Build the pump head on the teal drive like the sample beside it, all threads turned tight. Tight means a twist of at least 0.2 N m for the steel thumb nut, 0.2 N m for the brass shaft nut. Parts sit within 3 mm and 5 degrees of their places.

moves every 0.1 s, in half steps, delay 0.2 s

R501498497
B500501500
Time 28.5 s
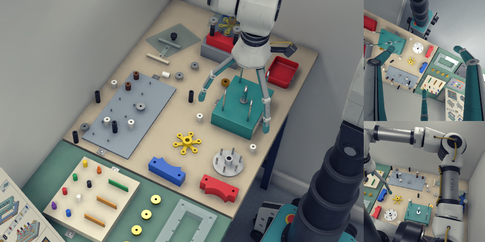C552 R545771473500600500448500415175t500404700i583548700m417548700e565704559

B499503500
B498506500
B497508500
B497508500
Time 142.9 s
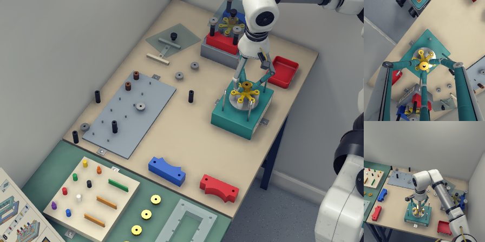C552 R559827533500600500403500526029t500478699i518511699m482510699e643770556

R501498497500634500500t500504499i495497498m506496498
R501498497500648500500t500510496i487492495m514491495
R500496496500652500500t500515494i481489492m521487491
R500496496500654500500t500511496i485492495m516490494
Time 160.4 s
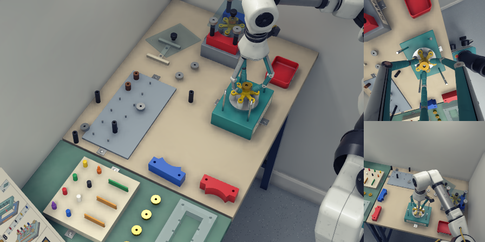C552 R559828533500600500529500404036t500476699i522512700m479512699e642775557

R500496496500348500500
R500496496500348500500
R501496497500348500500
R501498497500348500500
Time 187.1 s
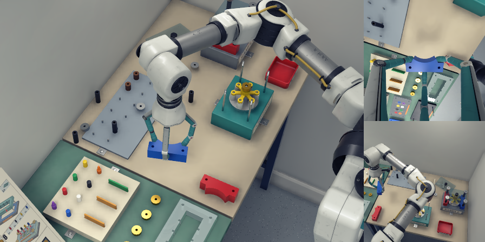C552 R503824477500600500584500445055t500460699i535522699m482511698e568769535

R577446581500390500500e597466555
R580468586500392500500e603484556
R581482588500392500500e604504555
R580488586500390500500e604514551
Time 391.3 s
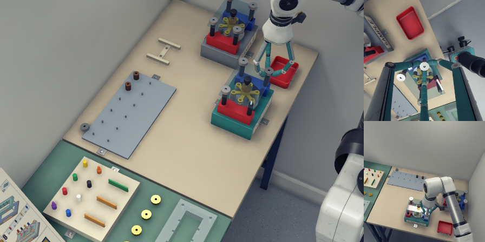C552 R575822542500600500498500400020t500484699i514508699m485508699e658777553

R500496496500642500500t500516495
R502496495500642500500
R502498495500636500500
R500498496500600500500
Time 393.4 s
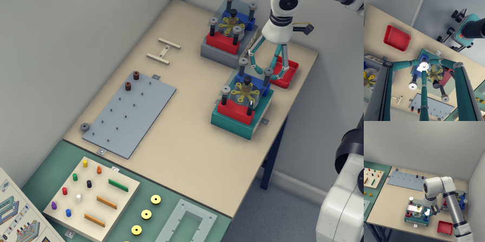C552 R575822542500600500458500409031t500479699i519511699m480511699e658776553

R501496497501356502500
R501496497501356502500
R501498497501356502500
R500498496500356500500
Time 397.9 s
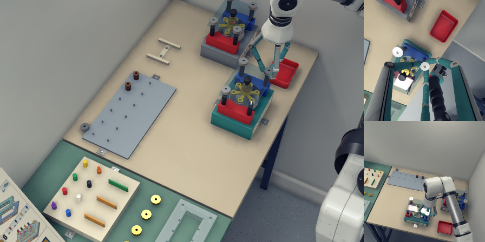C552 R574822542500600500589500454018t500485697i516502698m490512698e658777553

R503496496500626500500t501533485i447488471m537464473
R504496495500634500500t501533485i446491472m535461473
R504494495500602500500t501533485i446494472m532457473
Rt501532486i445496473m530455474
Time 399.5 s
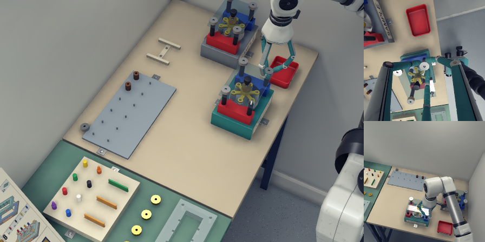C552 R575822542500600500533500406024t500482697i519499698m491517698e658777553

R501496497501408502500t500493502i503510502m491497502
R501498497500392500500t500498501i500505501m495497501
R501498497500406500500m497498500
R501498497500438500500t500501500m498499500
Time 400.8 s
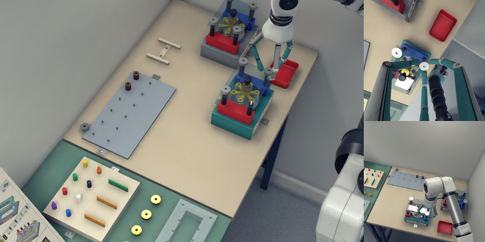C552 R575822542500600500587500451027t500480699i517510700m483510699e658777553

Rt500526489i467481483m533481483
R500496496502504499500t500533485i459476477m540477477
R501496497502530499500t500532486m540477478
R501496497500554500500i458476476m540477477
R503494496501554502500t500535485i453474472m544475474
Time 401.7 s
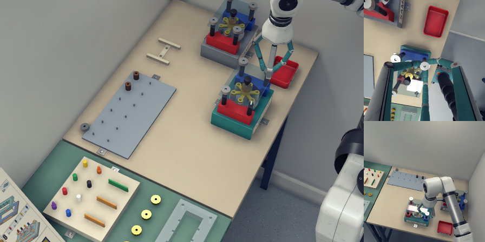C552 R574822542500600500573500431019t500484697i516505698m489511698e658777553

Rt500532486i454483475m537470476
R501496497500506500500t500524491i462488483m528475484
R501496497500518500500t500526490i460488481m529474482
R501496497500522500500t500524491i462490483m527475484
Rt500528489i458487479m532471480
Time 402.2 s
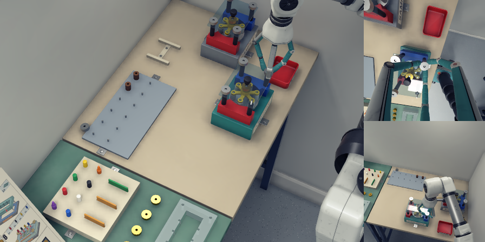C552 R575822542500600500570500429019t500484697i515505698m488510698e658777553

Rt500531487i453485476m536468477
Rt500535484i449484472m540465472
Ri449485472
Rm539464472
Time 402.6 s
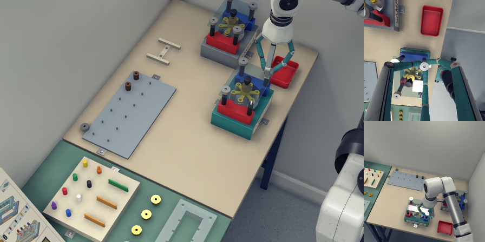C552 R575822542500600500564500423018t500485697i515504698m488511698e658777553

Ri449486472m539463472
hold
R499494494t501534485i448487472
hold
Ri447488472m538462472
hold
Rt501534485i447489472m538461471
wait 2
R499494494500514500500t501534485i447490472m537460471
R499494494500524500500
R499494494500522500500t501534485i446491472m537459471
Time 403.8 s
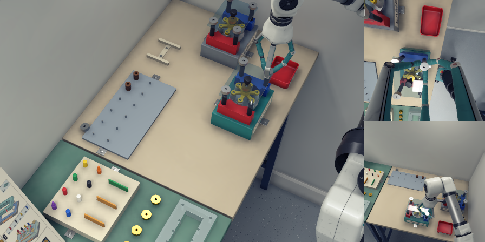C552 R575822542500600500564500423018t500485697i514505698m488510698e658777553

hold
Rt501534485i446492472
hold
Rt501533486i446493472m536458471
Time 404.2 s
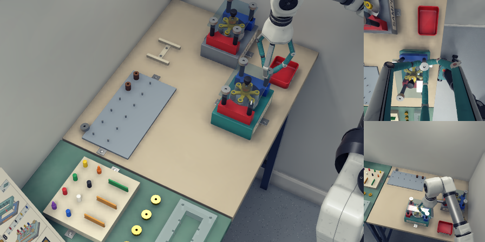C552 R575822542500600500556500417018t500485697i514505698m488510698e658777553

hold
R499494494501518502500t501533486i445494472m536457471
R499494494501544502500
R499494494500554500500
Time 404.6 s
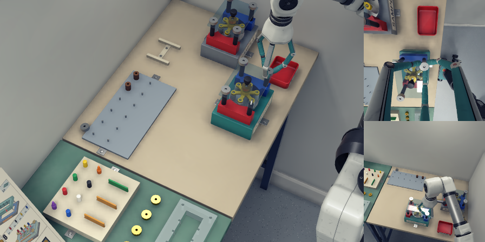C552 R575822542500600500556500417018t500485697i514505698m487510698e658777553

R499494494500542500500
R497494495500524500500t501533486i445495472m536457470
hold
hold
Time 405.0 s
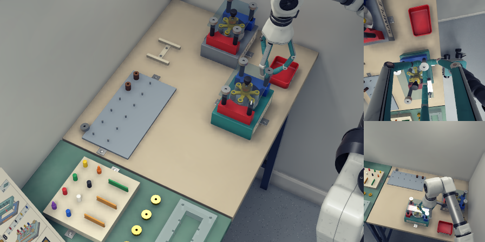C552 R575822542500600500537500407018t500484697i514505698m487510698e658777553

Rt501533486i445497472m536456470
Rt501525490i456492479m533468478
Rt500509497i486498495m511488495
Rt500499500i501500500m499500500
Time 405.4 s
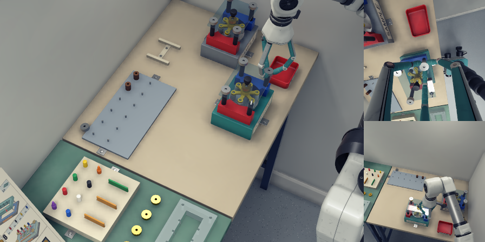C552 R575822542500600500533500406018t500485697i514505698m487510698e658777553

Rt500499500i500501500m498500500
Rt500499500i500502500m497500500
Rt500499500i499503500m498500500
Rt500497500i500503500m497501500
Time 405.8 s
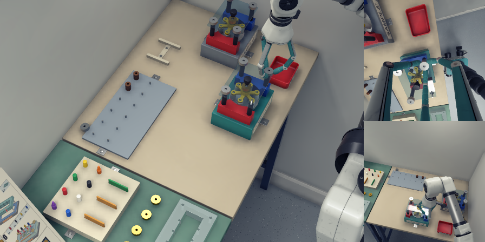C552 R575822542500600500533500405023t500482698i517504699m486511698e658777553

Ri500503499
Rt500499500
Rt500502500
hold
Ri500499500
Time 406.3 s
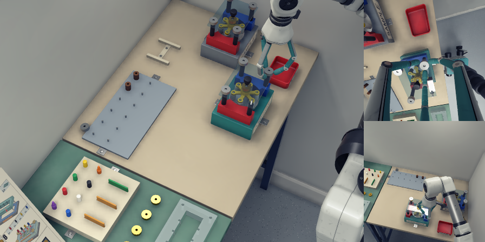C552 R575822542500600500532500405028t500480698i518508698m483512698e658777553

R501494497
R500478496
R497458495
R480432492499502503500
R457420487497506504500t500498500i502503500m498501500e444478514
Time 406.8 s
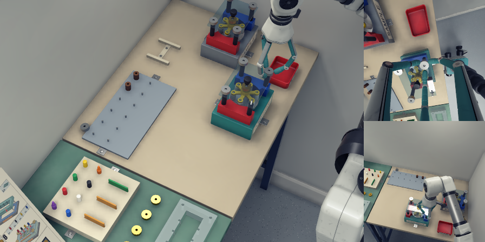C552 R575820542500600500532500405027t500481698i519507698m483512698e658777553

R416438479496508505500t500496501i503504501m497500501
R380470471496510505500t500496501m497500501
R358504467495512507500t500497501i501502501m498500501
R348528466493512508500t500498501m499500500
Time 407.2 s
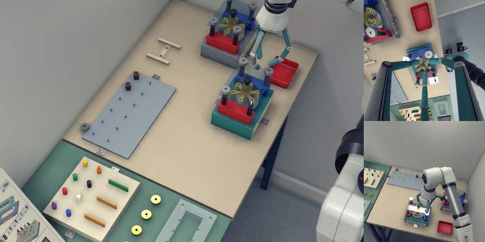C552 R568811541498600499530499405031t500479698i520510698m481513699e649774555

R348540466494514510500i500501500m499500500
R350544465492514511500i500501500
R350546465492516511500
R350546465490516512500
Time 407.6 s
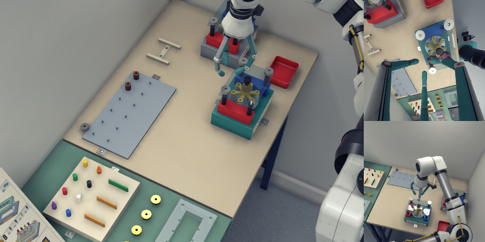C552 R541814535494600495523496403036t500475699i521512699m479512699e628774557

R348546466490516512500
R350546465490518512500
R350546465490518512500
R350546465490518512500
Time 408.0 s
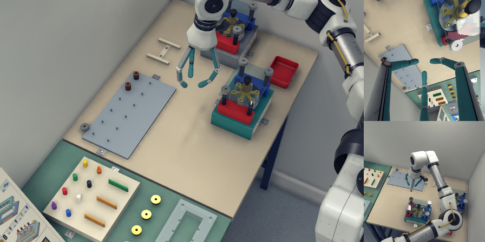C552 R516822530488599490514492401036t500475699i521512699m479512699e609778555

R349546467490516512500e396520458
R349546467490516512500e395518452
R351546466491514509500
R350548465491514509500
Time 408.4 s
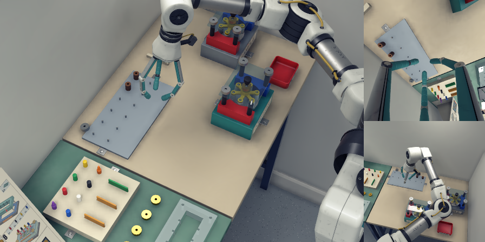C552 R491830524482597486505486401036t500475699i521512699m479512699e591781550

R348546466491514509500
R351546466493512508500
R360542468495510507500
R378538470497508506500
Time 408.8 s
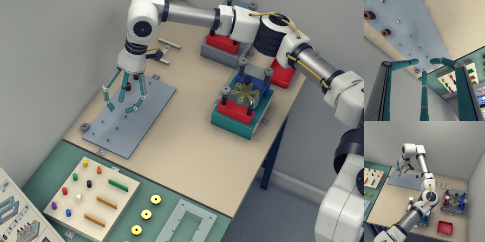C552 R469837520477596482499481402036t500475699i521512699m479512699e573784539

R404528477497508506500
R430520483
R460510489
hold
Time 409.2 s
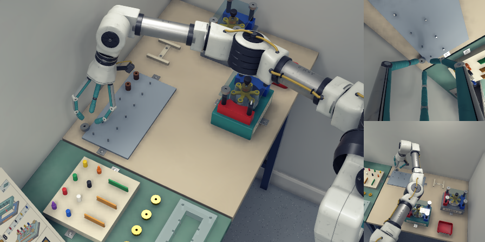C552 R446844515474594480494477403036t500475699i521512699m479512699e555785523

hold
hold
hold
hold
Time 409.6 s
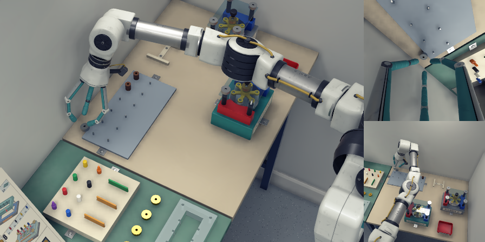C552 R442845514472594480493477403036t500475699i521512699m479512699e551784518

hold
hold
R502498499
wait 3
R503502496499504498500t500502500i499499500m501499500e498514501
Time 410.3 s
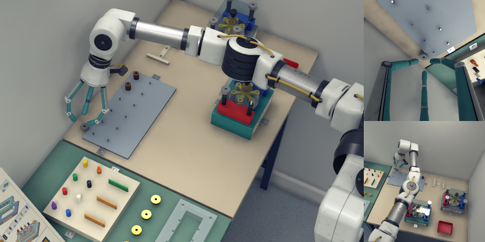C552 R442845514472594480493477403036t500475699i521512699m479512699e551784518

R504508495497508499500t500507498i492495498m509495498e497516506
R505514497496510497500t500501500i499499500m501499500e500518504
R504512498497510499500
R505520497499508498500
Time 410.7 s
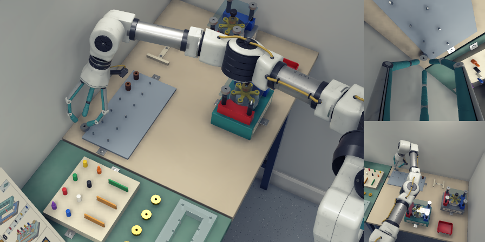C552 R442847514472594480491476403026t500480698i517510698m484510698e551786518

R503530496
R501534497
R500528496
R502516495
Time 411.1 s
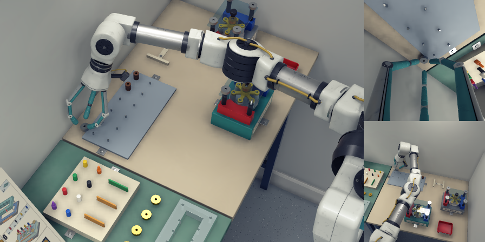C552 R442850514472594480487476404033t500477699i520511699m480511699e551788519

R502506495
R500500491
R497498486
R493498479
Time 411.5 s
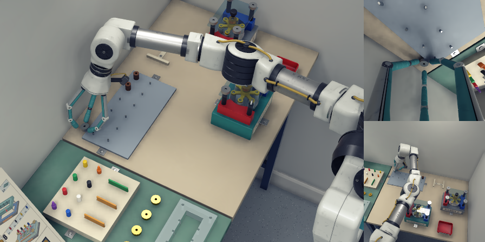C552 R442854514472594480487476404033t500477699i520511699m480511699e551790519

R489498472
R488498468
R486496465t500501500
R485496467
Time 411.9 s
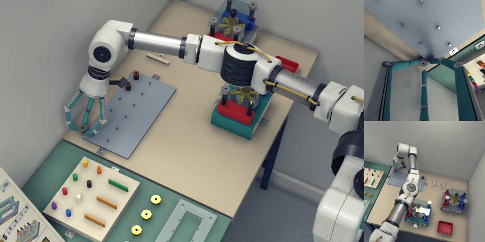C552 R441854512472594480487476404033t500477699i520511699m480511699e550790517

R485496467
R487498471
R491498475
R496498484
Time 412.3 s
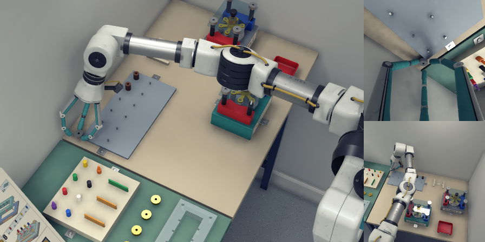C552 R438854506472594480487476404033t500477699i520511699m480511699e548789514

hold
hold
hold
R501498493
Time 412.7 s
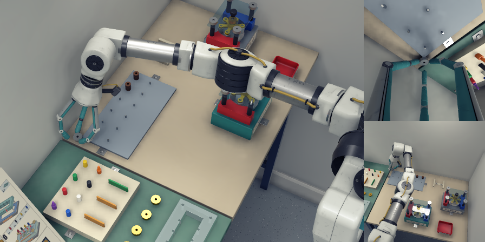C552 R436854504472594480487476404032t500477699i520511699m480511699e546789512

R497498490
R496498488
R496496488
hold
hold
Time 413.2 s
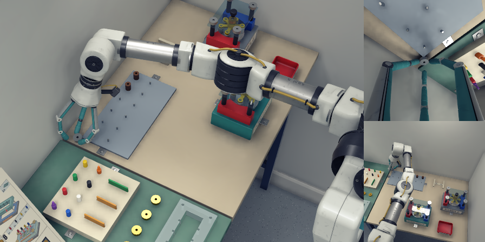C552 R436854504472594480487476404032t500477699i520511699m480511699e546789511

hold
hold
R508498498502498499500t500498500i502501500m498501500
R513496500506498499500
R516496500512494496500t500498500
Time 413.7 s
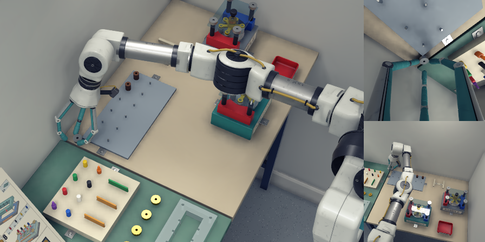C552 R435854503472594480487476404032t500477699i520511699m480511699e545789510

R515496499517492493500
R510496497522490490500
R505498493527488490500
R502498490530486488500
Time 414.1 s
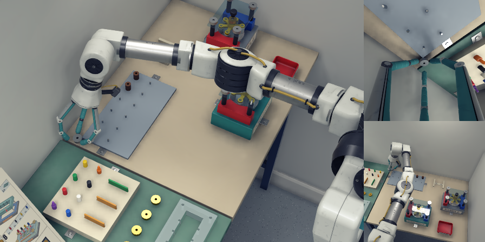C552 R437853504474595484489481403037t500475699i522512699m479512699e546788511

R500500491532486488500
R499500489530486488500
R499502489528488489500
R502504492525490491500
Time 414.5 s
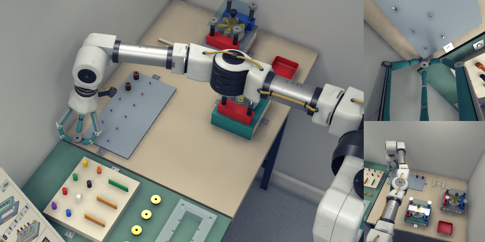C552 R438854504481598497495496400037t500475699i522512699m478512699e542784504

R503506494520492494500
R503504496
R503502496
hold
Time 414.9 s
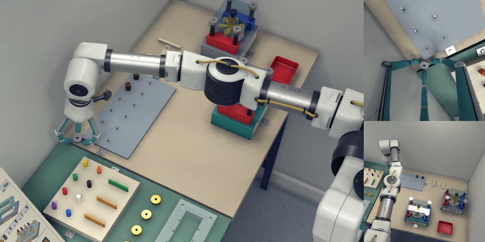C552 R438855504486599510502511401037t500475699i522512699m478512699e538782495

hold
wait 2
R505498497
hold
hold
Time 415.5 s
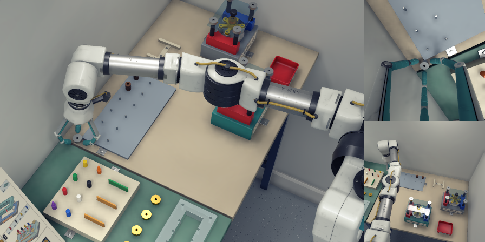C552 R438856504487598512503513401037t500475699i522512699m478512699e538782494

R505498497
hold
hold
hold
